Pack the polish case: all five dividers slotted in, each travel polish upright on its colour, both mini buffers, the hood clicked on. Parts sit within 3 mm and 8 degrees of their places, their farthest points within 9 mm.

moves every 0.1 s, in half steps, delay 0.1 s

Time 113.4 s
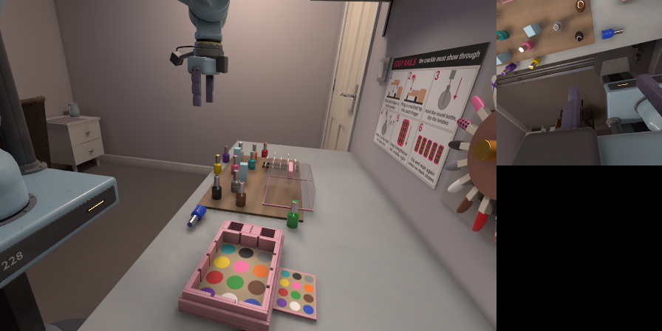C521 R478517403501600501483501401072e416430364

hold
B500504500
B500514500
B500528500
B500540500
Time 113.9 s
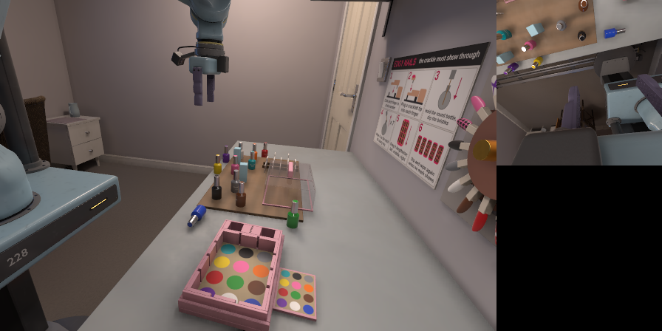C521 R478517406501600501483501401072e416430366

B500550500
B499556500
B499558500
B500557500
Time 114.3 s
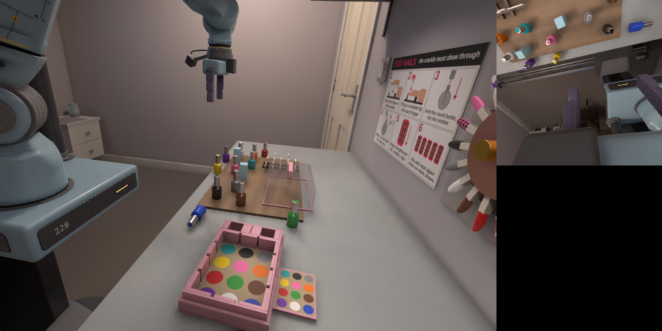C521 R482517429501600501483501401072e419430387

B500552499
B500545499
B500534500
B500521500
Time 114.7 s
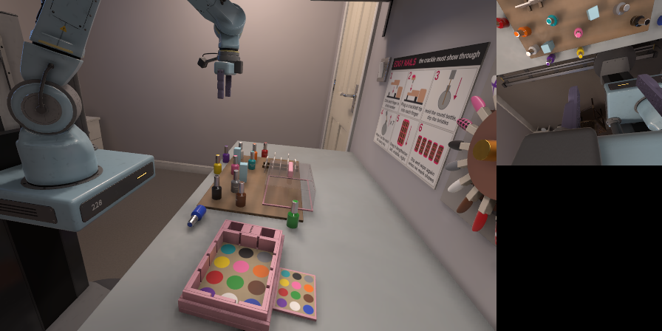C521 R486517450501600501483501401072e423430409

hold
hold
hold
hold
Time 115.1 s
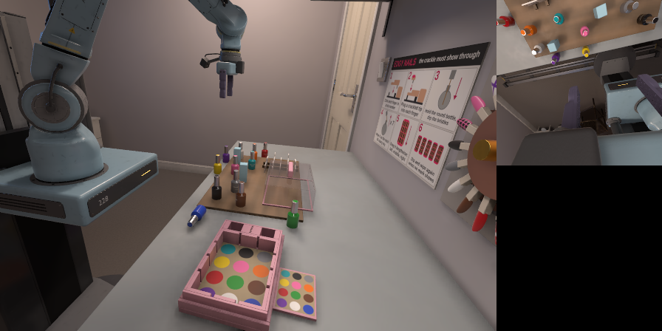C521 R486517453501600501483501401072e424430415

hold
hold
R507488502500498500500
R516478504500494500500
R531482506500484500500
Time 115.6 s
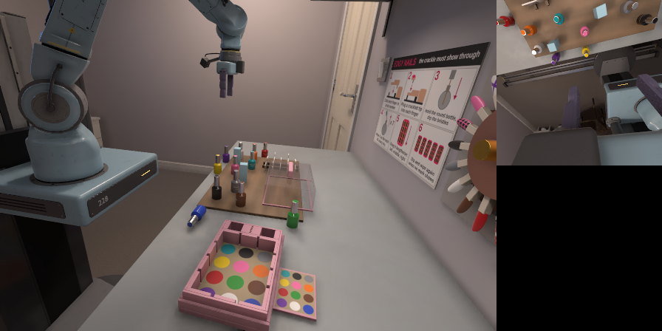C521 R487516453501600501484501401072e424430414

R546490510500474500460
R553496512500468500460
R549498511500464500460
R544500511500462500460
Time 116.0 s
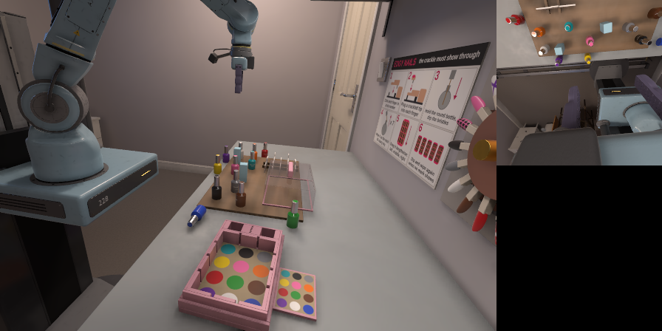C521 R496513455500600501501501400066e431433416

R542504509500462500460
R540506510500462500473
R538506508500464500500
R536508509500464500500
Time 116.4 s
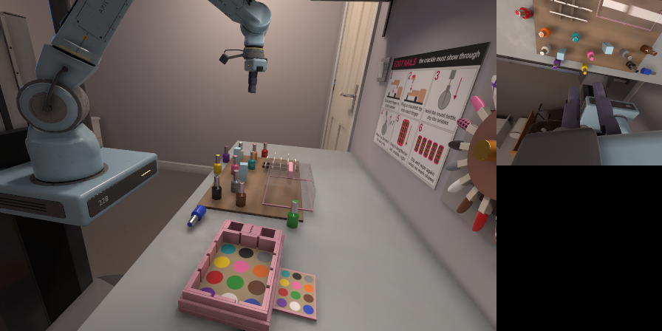C521 R505513457500600500530500405013e439437417

R536512509500464500500
R536514509500464500500
R536516509500462500500
R535518507500462500500
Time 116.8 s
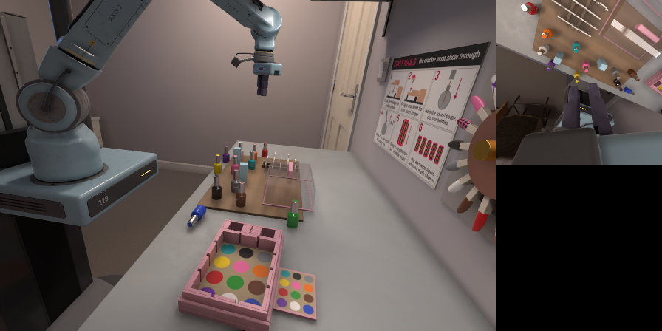C521 R513516459500600500555500416013e447443418

R535522507500464500500
R536526509500464500500
R536530509502462499500
R538536508502462499500
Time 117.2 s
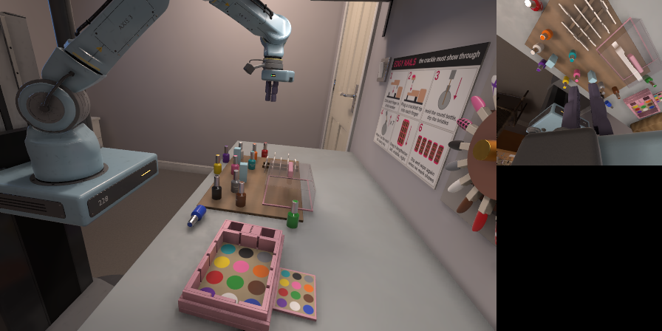C521 R521520461500600500576500435013e454449419

R538540508500464500500
R540550510500466500500
R542560511500466500500
R542572509500468500500
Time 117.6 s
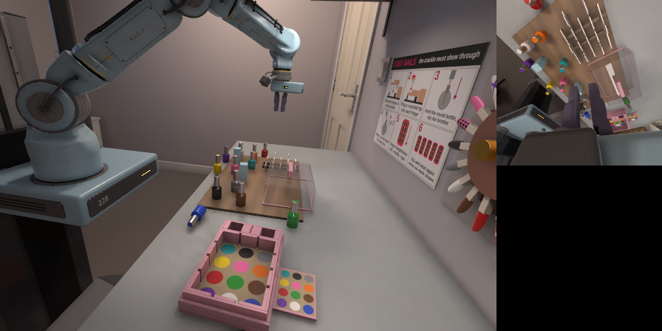C521 R529529463500600500591500459013e463458421

R540586510500472500500
R536596509499478498500
R529600508499486498500
R520598505502492499500
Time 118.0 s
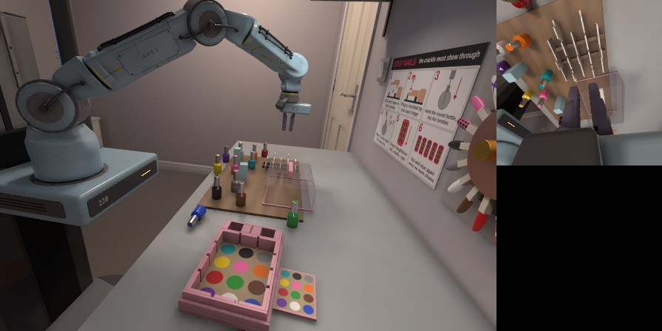C521 R538548465500600499598500480013e472473424

R513592503502494499500
R506568500
R501540502
R500518500
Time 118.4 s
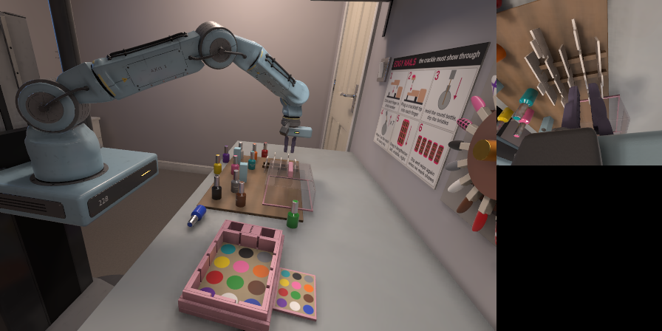C521 R542567466500600500599500484013e478485425

R500506500
hold
hold
R501510498
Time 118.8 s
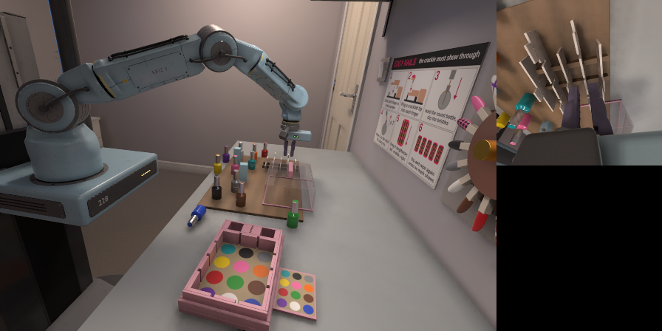C521 R541569466500600500599500484013e478486425

R503520497
R503532497498502501500
R503536497
R504530499500500500500
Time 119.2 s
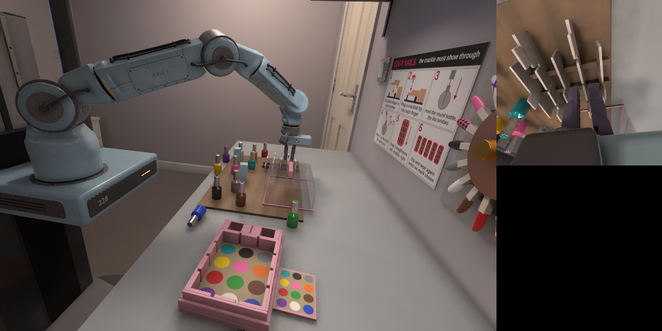C521 R542574465500600499599500483013e479488426

R506522498
R504512499
hold
hold
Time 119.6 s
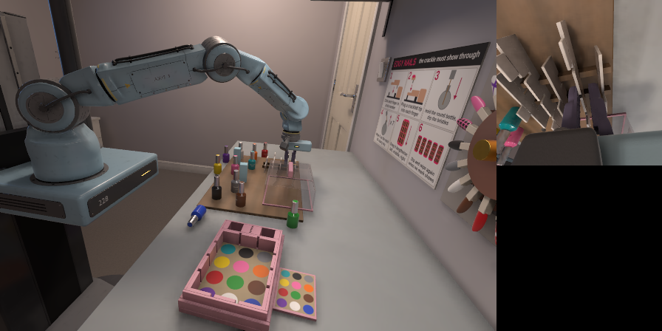C521 R543578465500600500599500484013e481492426

R500500500500500500487
hold
hold
hold
hold
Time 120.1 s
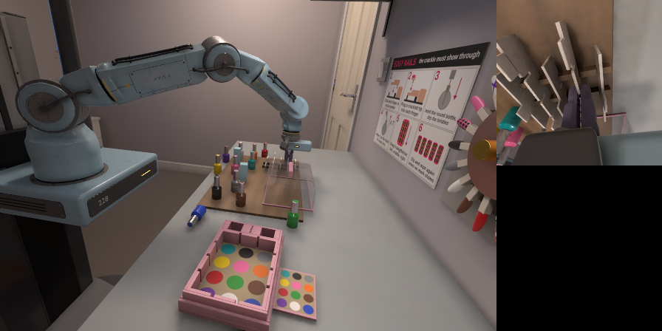C521 R543578465500600500599500484003e481492426

hold
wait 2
R500488500
R500470500
R499446498
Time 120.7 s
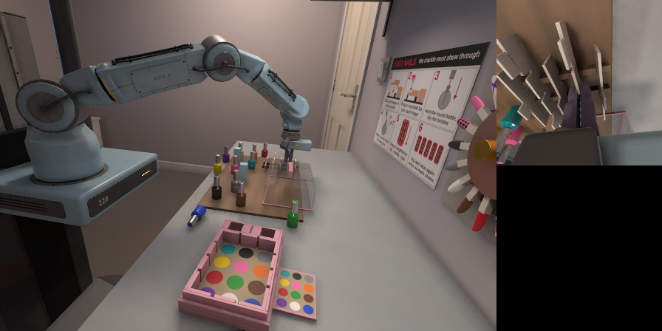C521 R543576465500600500599500483002e480492426

R498426492
R494410479
R490406465
R488420449
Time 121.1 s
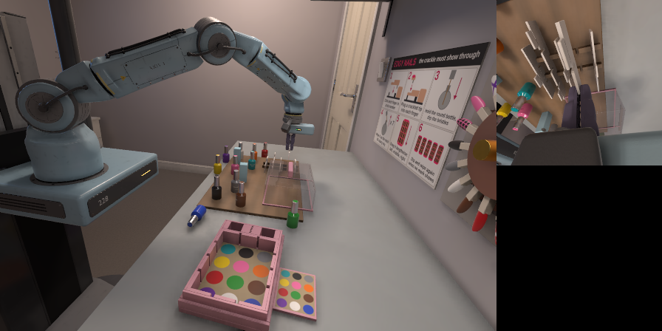C521 R542560462501600500599499484002e477482424

R484440434
R478470415501502502500
R473490402
R474500397
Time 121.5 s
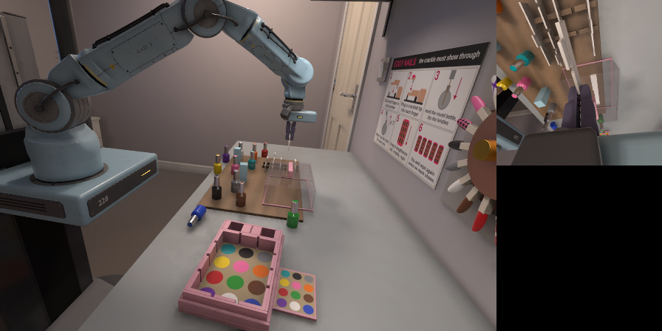C521 R538549446500600500599500483002e472468413

R474498397500502500500
R471498396
R471500396
R474500397500502500500
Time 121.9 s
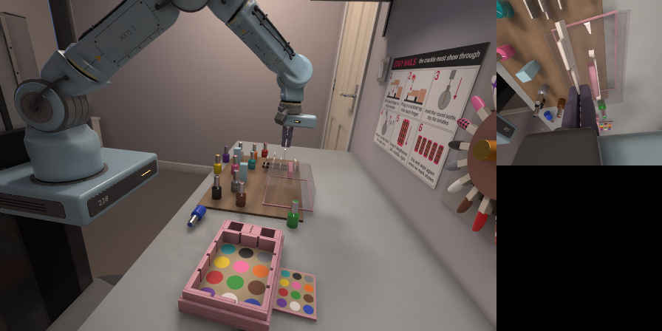C521 R532549423500600500598500482002e467458399

R473500395
R473500395
R471502396501502502500
R472502398
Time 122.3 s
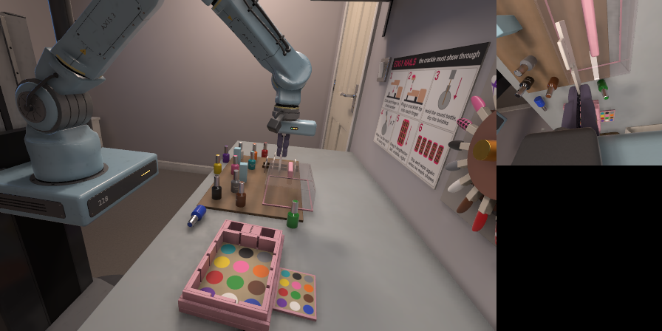C521 R526549400500600500598500481002e461452386

R474504397500502500500
R474508397
R474510397500502500500
R474512397
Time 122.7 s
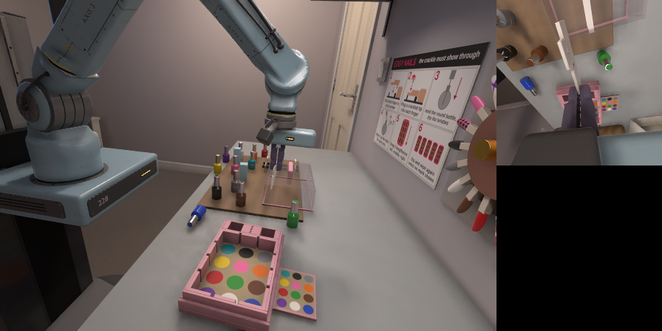C521 R520550378500600500598500479002e456450374

R472514398500502500500
R472518398
R474522399
R474528399500502500500
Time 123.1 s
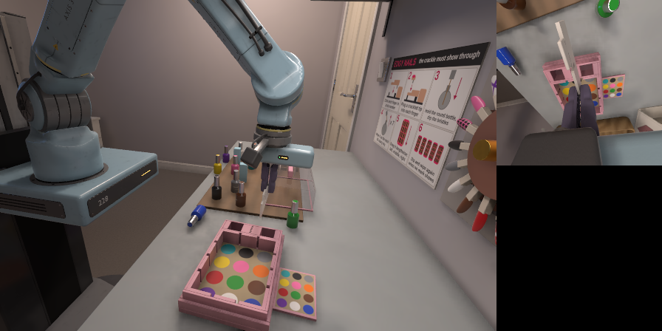C521 R513554355500600500598500478002e452450362

R475532403
R476540413
R480544427
R487542454
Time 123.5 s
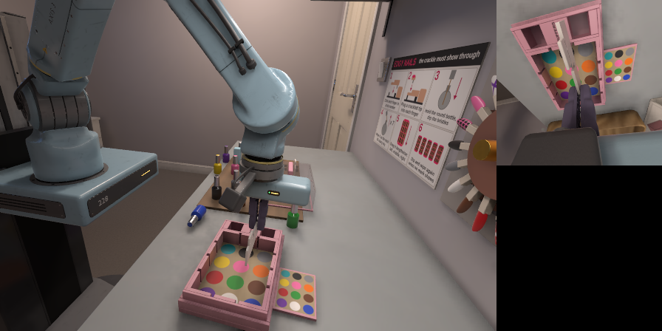C521 R508562335500600500597500477002e450455350

R495530481
R498516494
hold
hold
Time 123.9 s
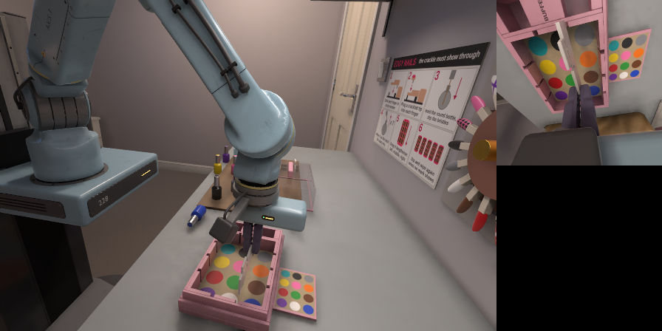C521 R507567330500600500597500477002e451459346

hold
R500502500498502501500
R499504498498502499500
R498506499
R497508497
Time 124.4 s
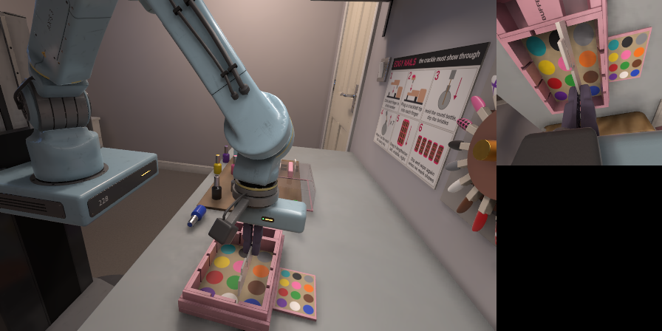C521 R507568330501600499597499477002e451459346

R499506498498500501500
R500502500
hold
hold
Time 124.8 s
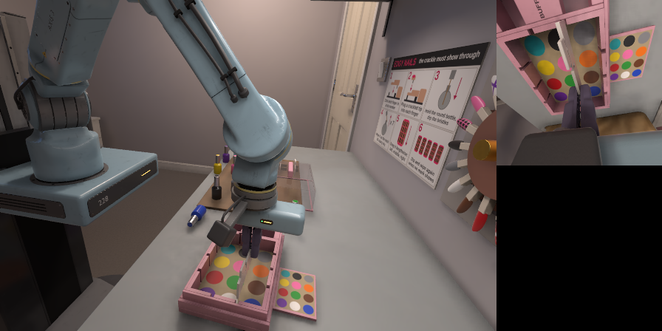C521 R506569330501600498597499477002e452460346

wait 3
R499500498498500501500
R499500496496500501500
R499500498494500502500
R500504500
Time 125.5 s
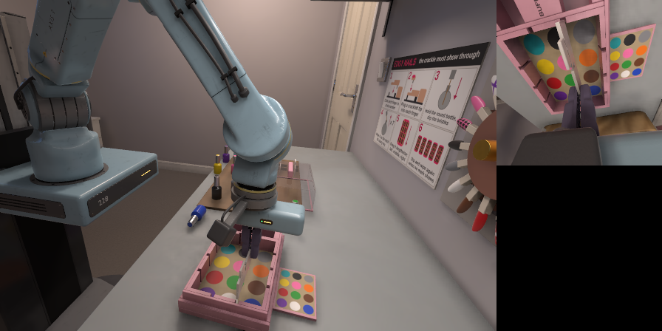C521 R506569330500600497597499477002e452460347

R501510504
R501512504
R501512504
R501514502504500499500
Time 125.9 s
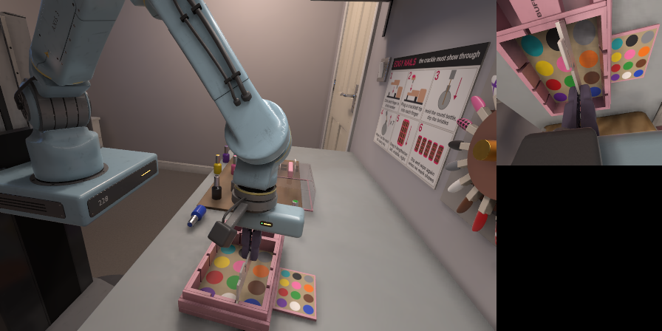C521 R506571330500600495597499477002e453460348

R500518500506500498500
R499526498
R499534498502500499500
R500534500502500499500
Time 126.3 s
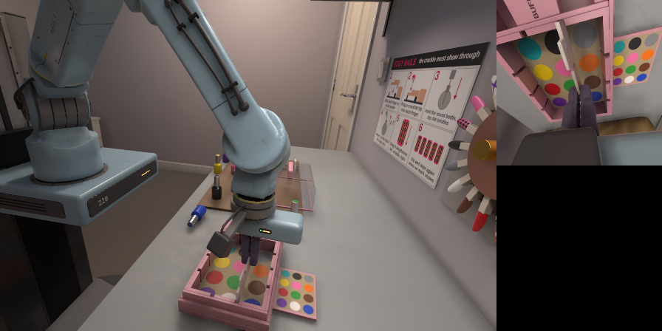C521 R506574330501600498597499476002e454463345

R500528500
R500512500
R500502500
hold
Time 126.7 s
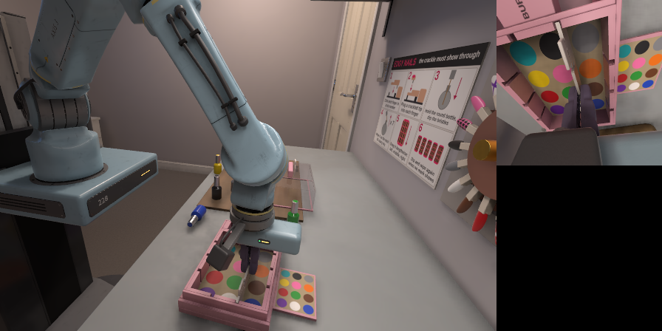C521 R506577330501600499597499476002e455465344

hold
R500502500500500500510
R500502500500500500506
hold
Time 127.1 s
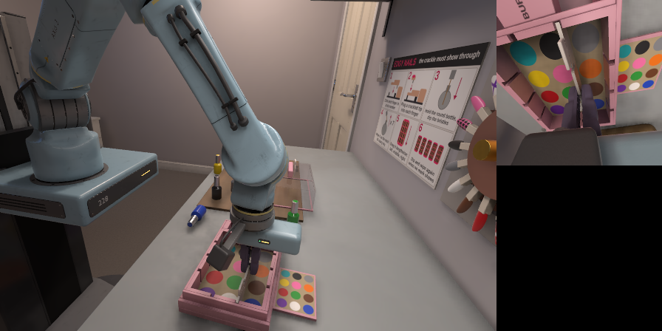C521 R506578330501600499597499476009e455465344

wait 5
R501500498
hold
hold
R498488499
R497472503
R499454519
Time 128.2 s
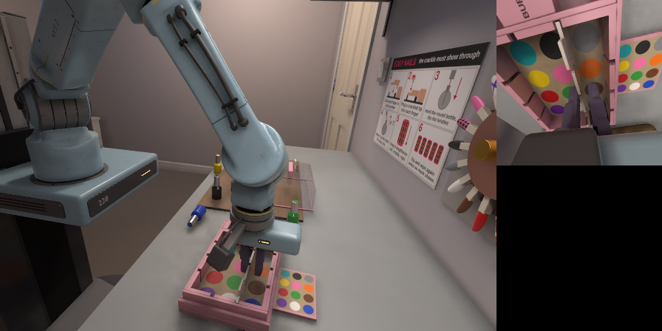C521 R506577330501600499597499476012e454464344

R506442538
R512444565
R514456587501498502500
R515472600
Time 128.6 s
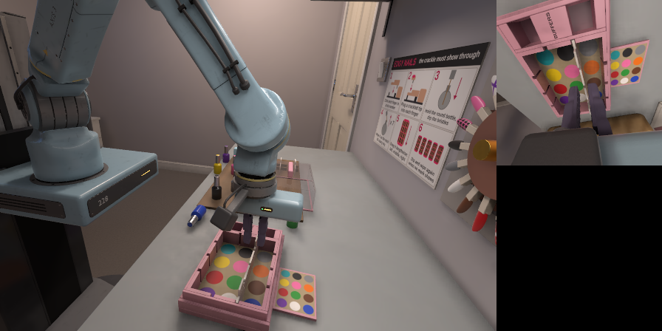C521 R507566338501600499597498477012e451456351

R518482601
R518492603500498500500
R517498605
R516500603
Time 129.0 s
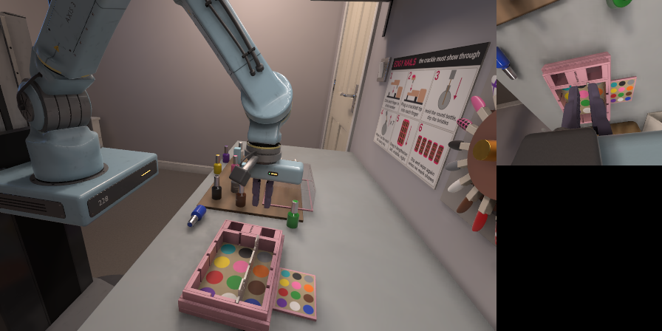C521 R511561360500600499598499478012e454452363

R518500603500498500500
R518500603
R517500605500498500500
R517500605
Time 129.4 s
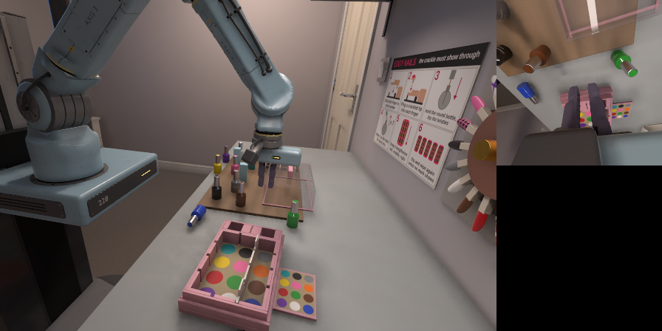C521 R515561383500600499598499479012e459452376

R517500605500498500500
R518500603
R518500601502496499500
R516500603
